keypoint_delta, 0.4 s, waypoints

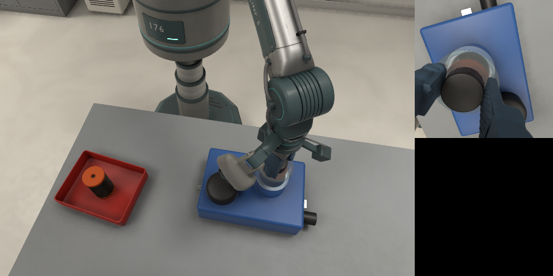R 125 596 281, 0 100 0, -68 0 -73, 43. Base. Camera 790, -2 85 52, 100 3 0

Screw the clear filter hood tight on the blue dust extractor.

R495500506502500485501501518 B500501500
